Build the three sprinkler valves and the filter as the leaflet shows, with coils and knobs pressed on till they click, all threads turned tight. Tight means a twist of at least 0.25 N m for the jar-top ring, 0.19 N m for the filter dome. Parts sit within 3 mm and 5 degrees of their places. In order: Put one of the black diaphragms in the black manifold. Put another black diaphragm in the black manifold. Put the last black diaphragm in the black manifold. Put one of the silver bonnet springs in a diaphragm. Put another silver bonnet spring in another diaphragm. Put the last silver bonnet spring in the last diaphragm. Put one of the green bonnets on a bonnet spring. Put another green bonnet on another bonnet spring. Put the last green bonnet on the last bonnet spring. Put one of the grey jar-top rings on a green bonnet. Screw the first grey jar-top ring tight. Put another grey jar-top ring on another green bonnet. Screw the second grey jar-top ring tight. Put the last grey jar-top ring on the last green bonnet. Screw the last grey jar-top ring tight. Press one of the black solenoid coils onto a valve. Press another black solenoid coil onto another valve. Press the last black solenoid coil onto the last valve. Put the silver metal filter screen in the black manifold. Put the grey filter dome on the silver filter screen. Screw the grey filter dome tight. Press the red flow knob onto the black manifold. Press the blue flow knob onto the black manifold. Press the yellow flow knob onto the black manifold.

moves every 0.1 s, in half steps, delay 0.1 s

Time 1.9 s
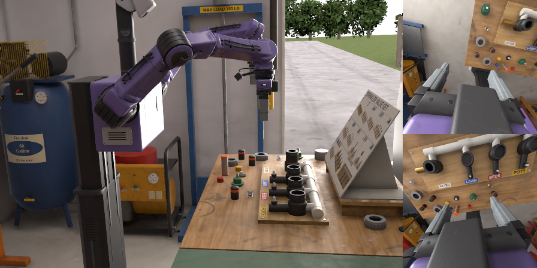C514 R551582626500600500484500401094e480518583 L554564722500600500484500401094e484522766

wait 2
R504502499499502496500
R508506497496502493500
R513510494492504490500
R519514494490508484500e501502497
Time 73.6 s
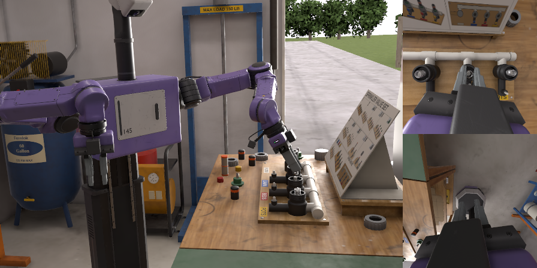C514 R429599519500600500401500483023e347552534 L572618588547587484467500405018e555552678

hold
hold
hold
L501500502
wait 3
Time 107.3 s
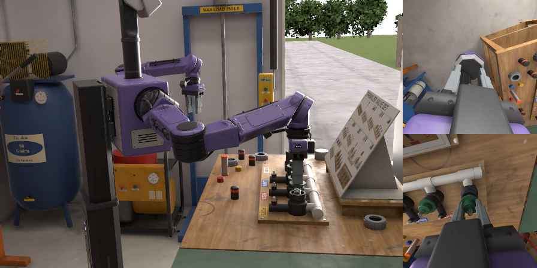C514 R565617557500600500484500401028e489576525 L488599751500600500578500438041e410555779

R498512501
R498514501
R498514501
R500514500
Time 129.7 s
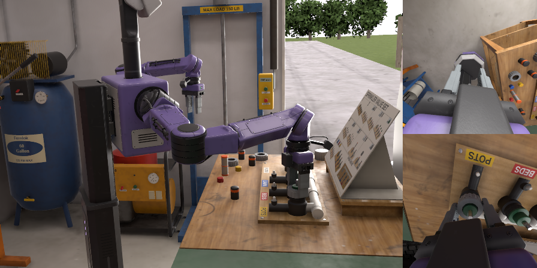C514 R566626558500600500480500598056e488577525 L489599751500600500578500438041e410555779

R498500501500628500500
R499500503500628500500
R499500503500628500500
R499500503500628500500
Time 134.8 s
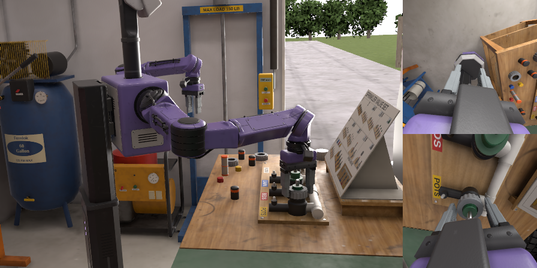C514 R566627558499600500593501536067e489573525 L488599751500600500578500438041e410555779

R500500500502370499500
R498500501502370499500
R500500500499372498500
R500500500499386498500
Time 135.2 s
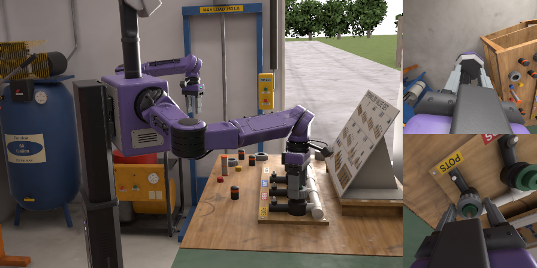C514 R566627558499600500538500592067e489573525 L488599751500600500578500438041e410555779

R500500500500406500500
R500500500500432500500
R500500500500454500500
R500500500500474500500
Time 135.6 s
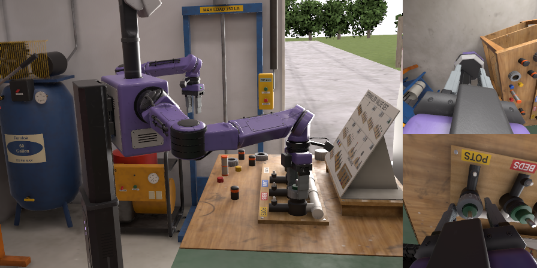C514 R566627558500600500478500597067e488574525 L488599751500600500578500438041e410555779

hold
hold
R500500500500500500460
R500500500500502500460
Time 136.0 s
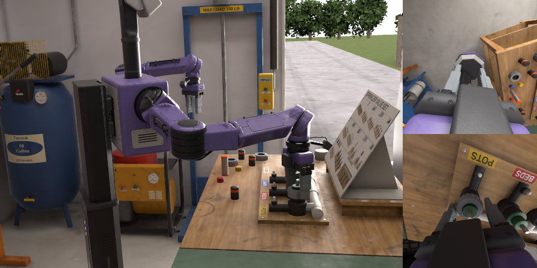C514 R566627558500600500467500594067e488574525 L489599751500600500578500438041e410555779

R500500500500502500460
R498500501500500500490
R498500501500502500490
R498500501500536500490
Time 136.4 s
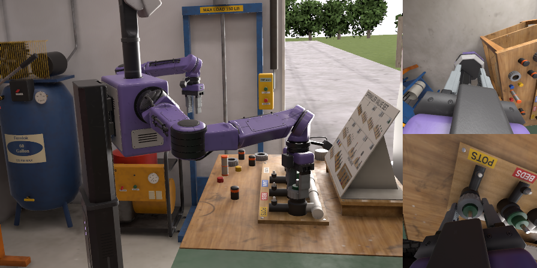C514 R566627558500600500467500594056e488574525 L489599751500600500578500438041e410555779

R498500501500578500500
R498500501500612500500
R498500501500626500500
R498500501500628500500
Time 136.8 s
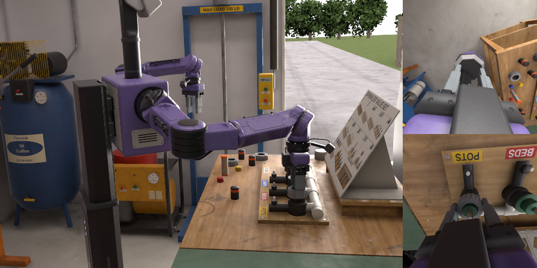C514 R566627558500600500514500599056e488573525 L489599751500600500578500438041e410555779

R499500503500628500500
R499500503500628500500
R499500503500628500500
R499500503500628500500
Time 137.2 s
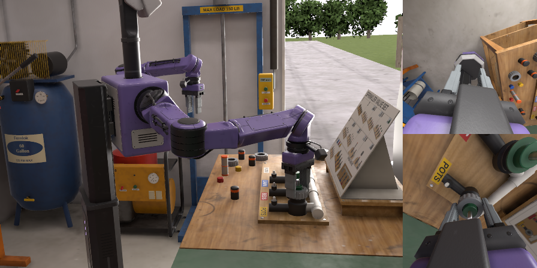C514 R566627557500600500580500560056e488573525 L489599751500600500578500438041e410555779

R499500503500628500500
R499500503500628500500
R499500503500628500500
R501500502500628500500
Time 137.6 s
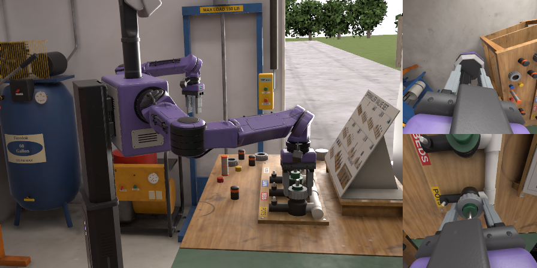C514 R566627557500600500599500485056e488572524 L489599751500600500578500438041e410555779

R501500502498628501500
R501500502498628501500
R501500502498628501500
R500500500498628501500
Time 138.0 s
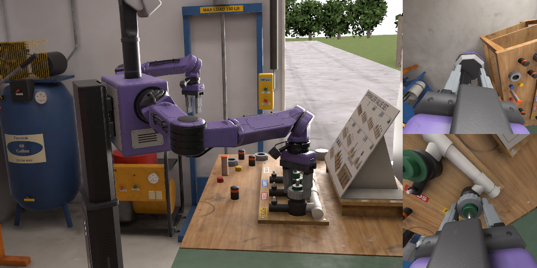C514 R565627558500600500558500419056e488571524 L488599751500600500578500438041e410555779

R500500500498628501500
R500500500498628501500
R500500500498628501500
R500500500498628501500
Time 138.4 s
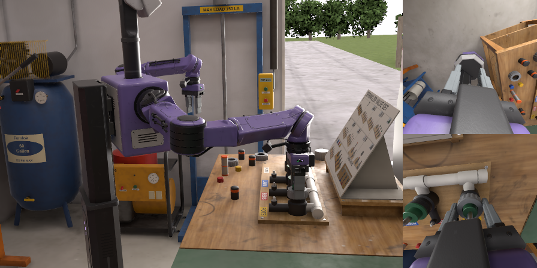C514 R565627558500600500483500401056e488571524 L488599751500600500578500438041e410555779

R500500500498626501500
R500500500498628501500
R500500500499624503500
R500500500501592502500
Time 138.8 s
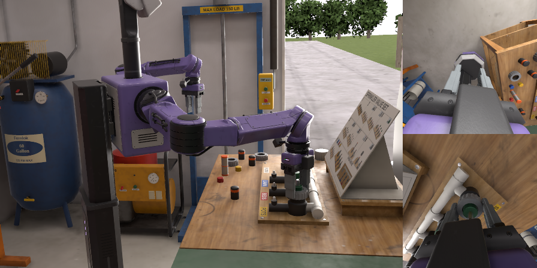C514 R566627558500600500418500442056e488570524 L488599751500600500578500438041e410555779

R500500500500550500500
hold
hold
hold
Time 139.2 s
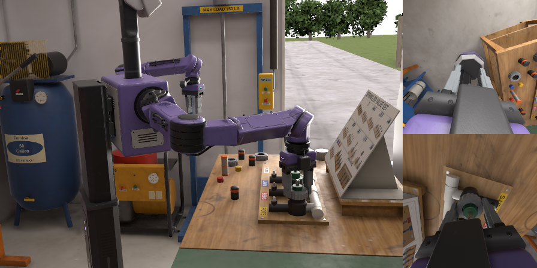C514 R566627558500600500404500471056e488570524 L489599751500600500578500438041e410555779

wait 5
R499500498501500502511
hold
hold
hold
R498500501500482500500
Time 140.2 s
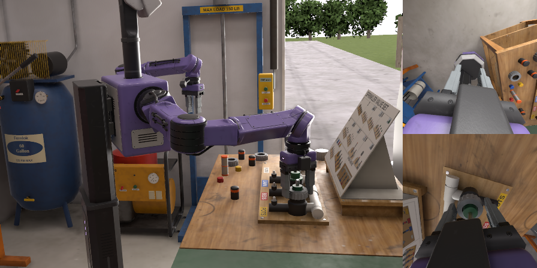C514 R566627557500600500404500471067e488570524 L489599751500600500578500438041e410555779

R498500501500440500500
R500500500500400500500
R500500500500376500500
R501500502500368500500
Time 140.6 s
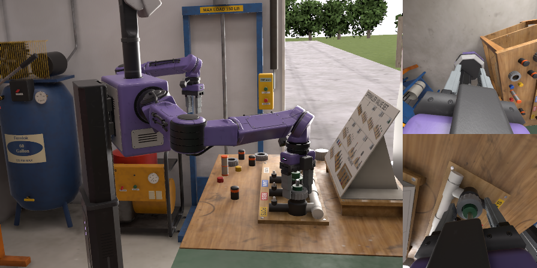C514 R565628557500600500417500444067e488570524 L488599751500600500578500438041e410555779

R500500500500366500500
R500498500500366500500
R500498500500368500500
R500500500500368500500e498510501
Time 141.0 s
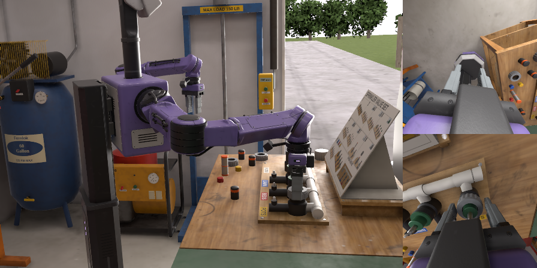C514 R565627557500600500485500401067e488571524 L489599751500600500578500438041e410555779

R500500500500368500500
R500500500500366500500
R500500500500366500500
R500500500500368500500
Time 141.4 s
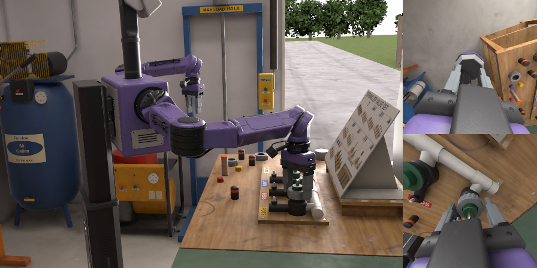C514 R565627557500600500562500422067e488572524 L489599751500600500578500438041e410555779

R500500500500368500500
R500500500500368500500
R500500500500366500500
R500500500500366500500
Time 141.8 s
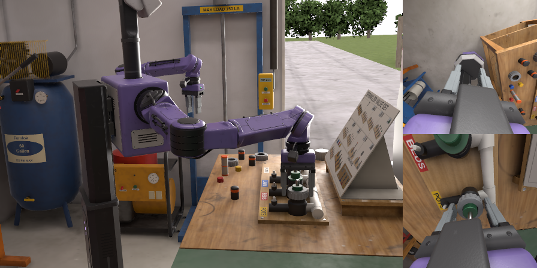C514 R565627558500600500600500492067e488573525 L489599751500600500578500438041e410555779

R500500500500368500500
R498500501500368500500
R500500500500368500500
R500500500500366500500
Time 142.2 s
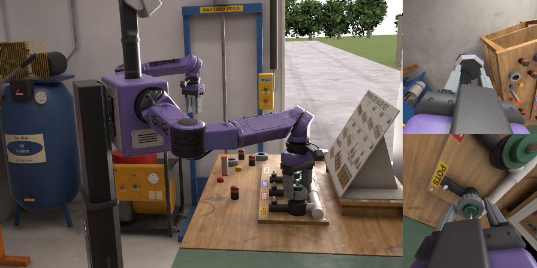C514 R565627558500600500574500568067e488573525 L489599751500600500578500438041e410555779

R500500500500366500500
R500500500500374500500
R500500500500394500500
R500500500500418500500e501510502
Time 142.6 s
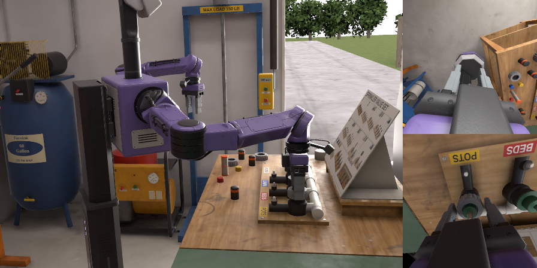C514 R565627558500600500501500600067e488574525 L489599751500600500578500438041e410555779

R500498500500444500500
R500500500500464500500
hold
hold
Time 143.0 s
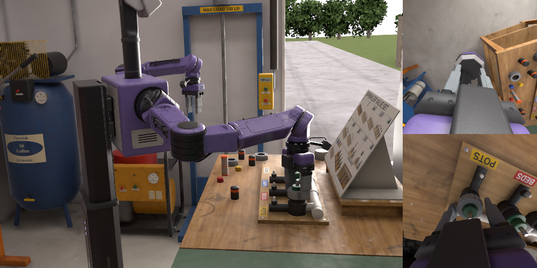C514 R565627558500600500460500592067e488575525 L489599751500600500578500438041e410555779

hold
R500498500500500500460
R500498500500500500460
R500498500500500500490
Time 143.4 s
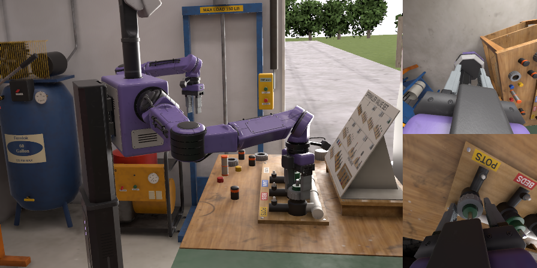C514 R565628557500600499458500591057e488575525 L489599751500600500578500438041e410555779

R500498500500500500490
R500498500502518499490
R500500500500558500500
R500500500500598500500
R500500500500622500500
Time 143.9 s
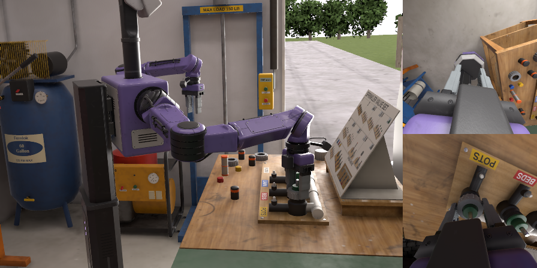C514 R565628558500600499469500595057e488575525 L489599751500600500578500438041e410555779

R500500500500628500500
R500500500500630500500
R500500500500630500500
R500500500500630500500
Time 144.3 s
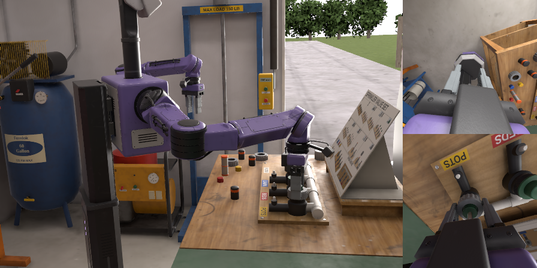C514 R565628558500600500544500590057e488574525 L489599751500600500578500438041e410555779

R500500500500630500500
R500500500500630500500
R499500498500630500500
R499500498500630500500
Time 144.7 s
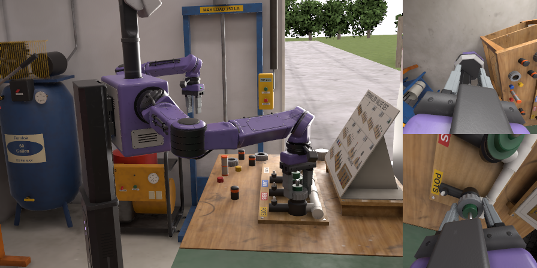C514 R566628558500600500595500531057e488573525 L489599751500600500578500438041e410555779

R499500498500628500500
R499500498498628501500
R499500498498630501500
R499500498498630501500
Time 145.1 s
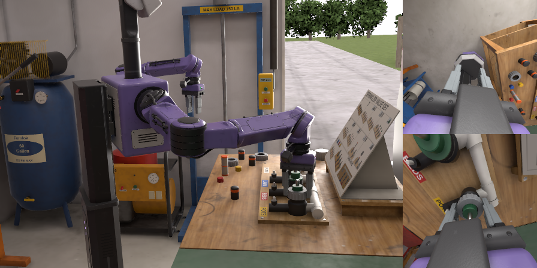C514 R566628558500600500588500453057e488572524 L489599752500600500578500438041e410555779

R497500499498630501500
R497500499498630501500
R497500499498630501500
R497500499498630501500
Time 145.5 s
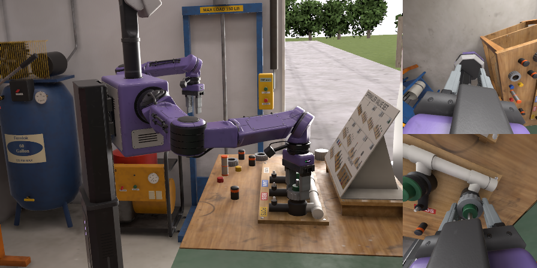C514 R566628558500600500528500404057e488572524 L489599751500600500578500438041e410555779

R497500499498624501500
R498500501498612501500
R498500501498596501500
R498500501498578501500
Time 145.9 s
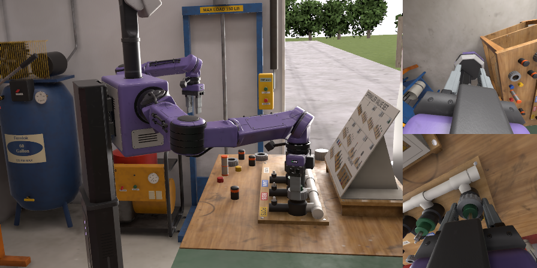C514 R566628558500600500453500412056e488571524 L489599751500600500578500438041e410555779

R498500501499562503500
R498500501499550503500
R498500501501540502500
R498500501501532502500
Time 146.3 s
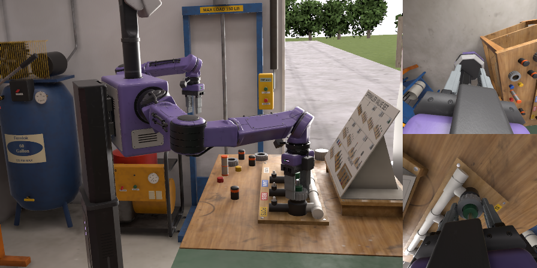C514 R566628557500600500421500439056e488571524 L489599751500600500578500438041e410555779

R498500501501526502500
R498500501501524502500
R498498501499524503500
R498498501499524503500
